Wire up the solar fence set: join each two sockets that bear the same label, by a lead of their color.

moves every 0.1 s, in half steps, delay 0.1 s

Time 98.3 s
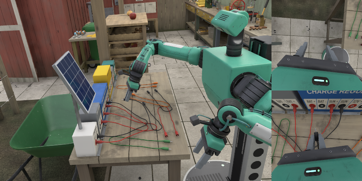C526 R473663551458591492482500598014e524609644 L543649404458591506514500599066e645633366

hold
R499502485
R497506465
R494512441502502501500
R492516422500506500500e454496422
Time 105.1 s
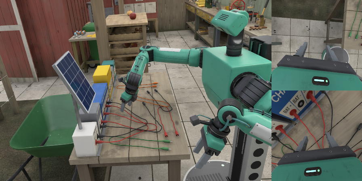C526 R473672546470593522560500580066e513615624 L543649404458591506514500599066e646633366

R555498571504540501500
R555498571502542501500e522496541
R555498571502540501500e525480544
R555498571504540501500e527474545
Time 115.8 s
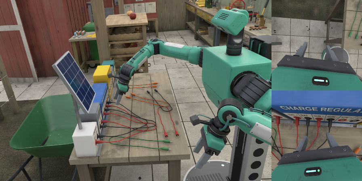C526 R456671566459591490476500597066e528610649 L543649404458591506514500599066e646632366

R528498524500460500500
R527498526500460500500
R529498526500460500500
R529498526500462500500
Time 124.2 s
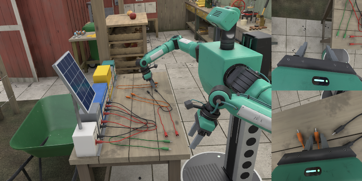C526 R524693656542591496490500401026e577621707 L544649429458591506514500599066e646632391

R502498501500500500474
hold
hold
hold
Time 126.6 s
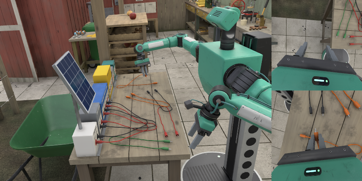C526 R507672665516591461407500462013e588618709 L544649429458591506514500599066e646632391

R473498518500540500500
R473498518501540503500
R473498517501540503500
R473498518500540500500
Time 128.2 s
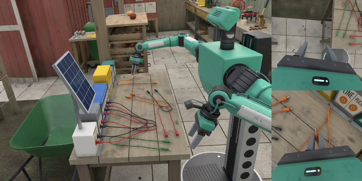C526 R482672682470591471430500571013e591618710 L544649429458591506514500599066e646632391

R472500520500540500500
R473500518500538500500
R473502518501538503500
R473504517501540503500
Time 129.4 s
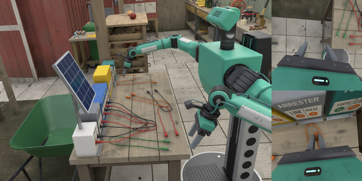C526 R460679691458591500501500600013e576619706 L543649429458591506514500599066e646632391

R477500499
R492498499
hold
hold
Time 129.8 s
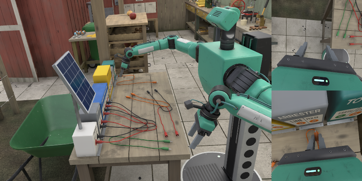C526 R455680691458591501502500600013e570619704 L544649429458591506514500599066e646632391

hold
R496498501
R487496500500502500500
R480496498
R477498499500502500500
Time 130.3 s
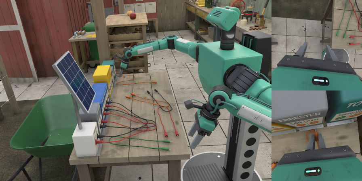C526 R453679692458591501503500600013e568619703 L544649429458591506514500599066e646632391

R481498500
R483498501
R485498499
R485498501
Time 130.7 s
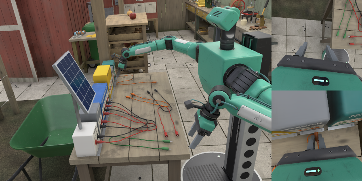C526 R448680691458591501503500600013e564620701 L544649429458591506514500599066e646632391

R485496501
R483498501
R480498502
R479498501
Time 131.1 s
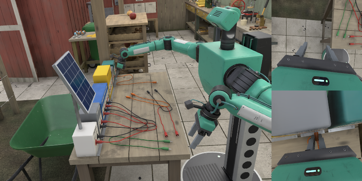C526 R446679691459591501503500600013e561620700 L544649429458591506514500599066e646632391

R478498503
hold
hold
R497498503
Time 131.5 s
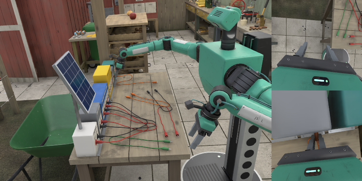C526 R445679691460592501503500600013e558620699 L544649428458591506514500599066e646632391

R506498502
R506498500
R506498500
hold
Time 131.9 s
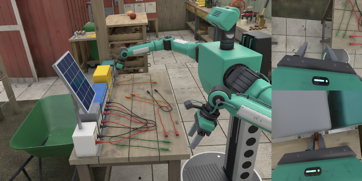C526 R445679691458591502503500600013e560620700 L543649429458591506514500599066e646632391

hold
R504498499498500499517
hold
hold
hold
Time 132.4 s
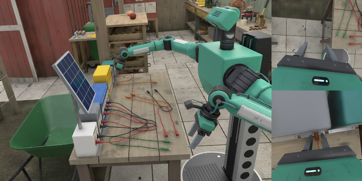C526 R445680692458591501503501600030e561620700 L544649429458591506514500599066e647632391

R504494499
R513482498
R528468497500498500500
R544466494500492500500
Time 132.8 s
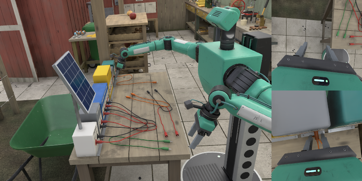C526 R446678691458591501503501600030e562620700 L543649429458591506514500599066e646632391

R554472488500484500536
R551484487500472500500
R540492488500464500500
R531496489500462500500
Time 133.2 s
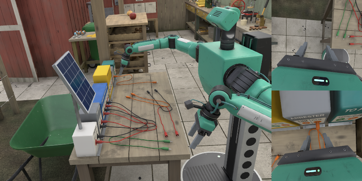C526 R456673690458591496491500600055e571619705 L544649429458591506514500599066e646632391

R529496489500462500500
R528496490500462500500
R528496490500462500500
R528498490499462497500
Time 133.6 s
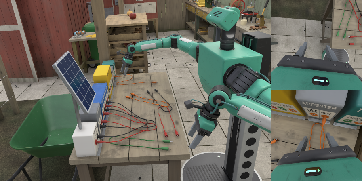C526 R462672687461591485464500593066e576619706 L543649429458591506514500599066e646632391

R528498490499462497500
R528498492500462500500
R530498491500460500500
R530498491500460500500
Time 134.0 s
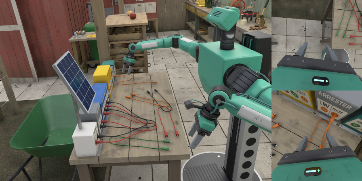C526 R468672685467591474439500579066e579619707 L543649429458591506514500599066e646632391

R528498490500462500500
R528498490500462500500
R530498493500462500500
R530498493500462500500
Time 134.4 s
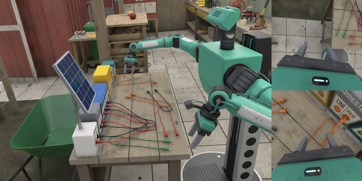C526 R473672684474591467421500561066e580619707 L544649429458591506514500599066e646632391

R530498493500462500500
R530498491500462500500
R532498494501462498500
R532498494499462497500
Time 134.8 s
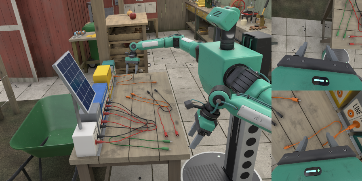C526 R479672682485591461407500537066e581619707 L544649429458591506514500599066e646632391

R530498493498462499500
R530498493500462500500
R532498494500462500500e494496500
R531498495500462500500e494494500
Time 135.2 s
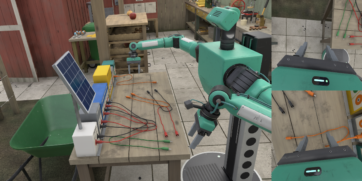C526 R485672681496591458400500509066e580619707 L544649429458591506514500599066e646632391

R529498495500462500500e494498500
R529498495500460500500e494502500
R531498495500460500500e494500500
R531498495500462500500
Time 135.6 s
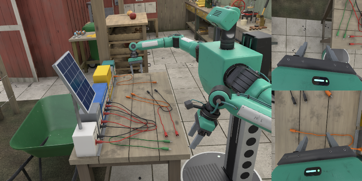C526 R492672680510591459403500477066e580619707 L544649429458591506514500599066e647632391

R531496495500462500500
R531498495500462500500
R528498497500462500500
R528498497501462498500
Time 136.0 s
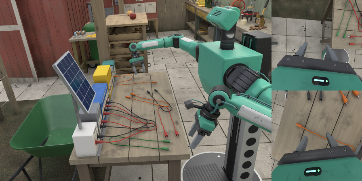C526 R499672679521591464413500450066e580619707 L544649429458591506514500599066e647632391

R528498497501462498500
R530498497500462500500
R530498497500462500500
R530500497500462500500
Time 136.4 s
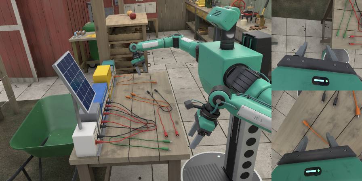C526 R504672678530591472431500428066e580619707 L543649429458591506514500599066e647632391

R528500497500462500500
R528500499500462500500
R528500499500462500500
R532502498500462500500
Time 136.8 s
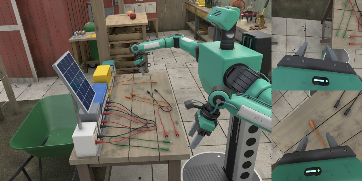C526 R510672678536591480451500413066e581619707 L544649429458591506514500599066e647632391

R537504497500464500500
R540510494500472500500
R540516492500482500500
R529518495500490500500
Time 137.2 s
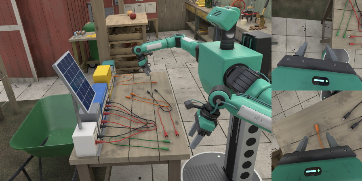C526 R517674677540591491478500402066e584619708 L544649429458591506514500599066e647632391

R515514499
R507508498
hold
hold
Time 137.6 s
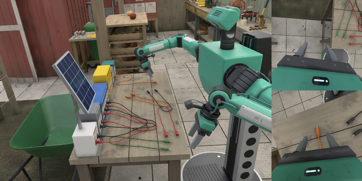C526 R521677676541591493483501401066e587619709 L544649429458591506514500599066e646632391

hold
R505518497498502499460
R508540496
R515556494499502497500
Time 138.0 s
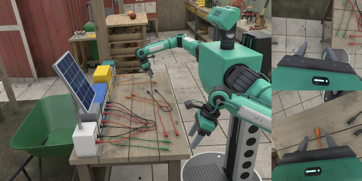C526 R522680676541591492482500402050e587619709 L544649429458591506514500599066e646632391

R519560494
R518550496
R516532497
R509514499
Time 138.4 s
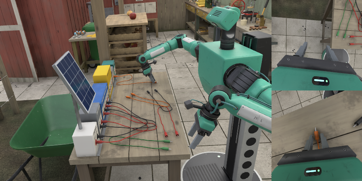C526 R525691675542590492481500402026e587619709 L543649429458591506514500599066e646632391

hold
hold
R503498499500500500474
hold
hold
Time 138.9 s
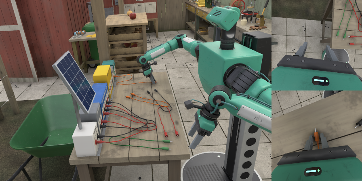C526 R526693675542590492481500402025e587620709 L544649429458591506514500599066e647632391

hold
R500494500
R500478500
R502458501500502500500
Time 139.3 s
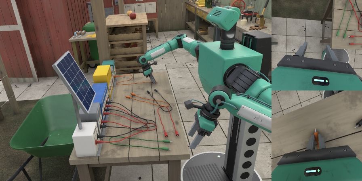C526 R526693675542590492481500402013e587619709 L544649429458591506514500599066e646632391

R501444498500512500500
R499440496500524500500
R496448494500534500500
R494460494500538500500
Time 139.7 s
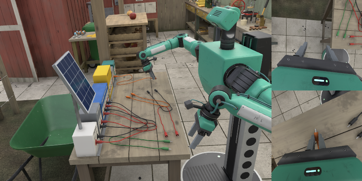C526 R525682675541590488473500404013e590618709 L544649429458591506514500599066e646632391

R490468492500538500500
R484472491500538500500
R480476489500538500500
R478482489500538500500
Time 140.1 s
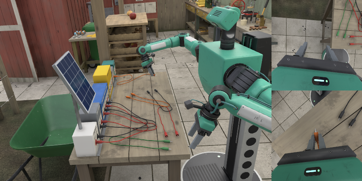C526 R523675673536590477447500415013e592618710 L544649429458591506514500599066e646632391

R475486487499538502500
R473488487499538502500
R471490486500540500500
R471494486500540500500
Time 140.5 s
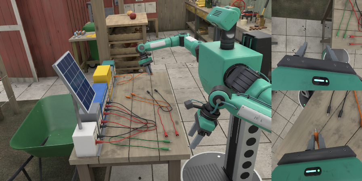C526 R517672670528590468425500434013e592617710 L544649429458591506514500599066e646632391

R471498486500538500500
R472498489499538502500
R472498489501538503500
R470498488502538501500
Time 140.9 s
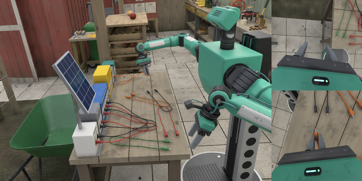C526 R511671668520590462411500455013e591618710 L544649429458591506514500599066e646632391

R471498486500538500500
R470498488499538502500
R470498490499538502500
R470498490500538500500
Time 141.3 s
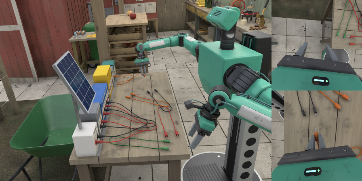C526 R505671665508590458402500482013e591618710 L543649429458591506514500599066e646632391

R470500488500540500500
R470500488499540502500
R470498490499538502500
R471496493502538501500
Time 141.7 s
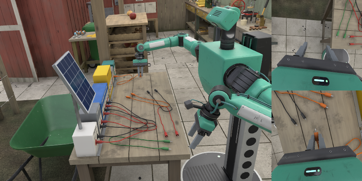C526 R497671663494590458401500514013e590618709 L543649429458591506514500599066e646632391

R470498490502538501500
R470498490499538502500
R470498490499538502500
R472498491500538500500
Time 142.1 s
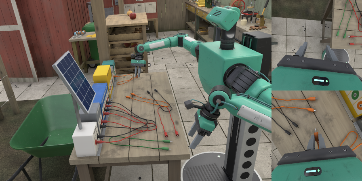C526 R490671661482590461409500541013e589618709 L544649429458591506514500599066e646632391

R471498493500538500500
R471498493500538500500
R471500493500538500500
R473500493500540500500e480496496 Le499498497
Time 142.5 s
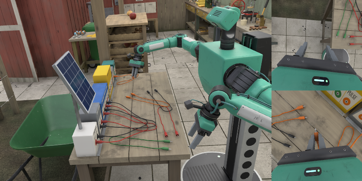C526 R483671659472590468424500565013e586619709 L544649429458591506514500599066e646632391

R472500495499540502500
R470498494501540503500
R472504495502538501500
R472502497500538500500
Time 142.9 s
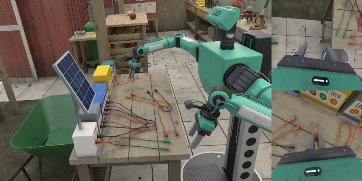C526 R477672658464590477446500584013e582618708 L544649429458591506514500599066e647632391

R472504497500540500500
R473506498500540500500
R473508499499538502500
R470512501499538502500e464498488 Le498496499
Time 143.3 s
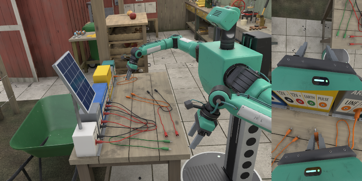C526 R470673657459591489473500596013e575619706 L544649429458591506514500599066e647632391

R466518501500536500500
R461522504500532500500
R456522505500520500500
R453516503502508501500
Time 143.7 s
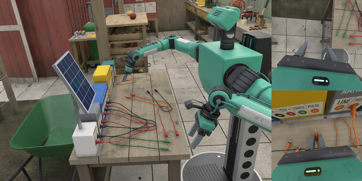C526 R464676657457590498496500600013e567620703 L544649429458591506514500599066e647631391

R464508501
R477500499
R491496501
hold
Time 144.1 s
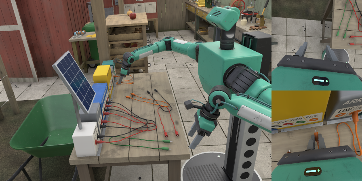C526 R455680658458591502502499600013e560621700 L543649429458591506514500599066e647631391

R502498501
hold
R500498500
R492498499498502499500
R481498500
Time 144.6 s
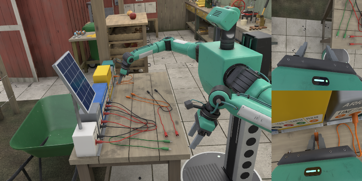C526 R454680658457590502502499600013e560621699 L544649429458591506514500599066e647631391

R477498499
R479498501
R481498500
R483498501
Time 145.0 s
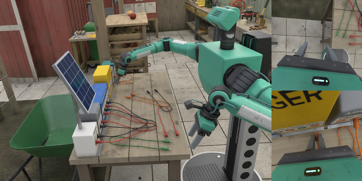C526 R449680658458591501503500600013e556621697 L543649428458591506514500599066e647631391

R485498501
R485498501
R485498501499502502500
R482498503
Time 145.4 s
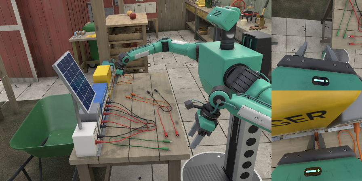C526 R446679658458591501503500600013e553621696 L544649428458591506514500599066e647631391

R480498502
R476498503
hold
hold
